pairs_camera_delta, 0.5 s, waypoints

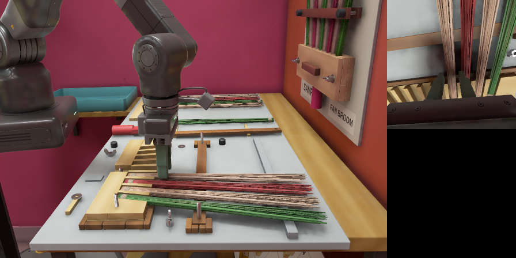R -59 78 653, 1 94 35, -9 35 -93, 28. Base. Camera 349, -4 -94 -34

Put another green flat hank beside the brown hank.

position x=+23 y=-47 z=+46 rotation rx=-1.1 ry=-17.0 rz=-6.3 | base forward=+0 left=+0 turn_left=+0.0
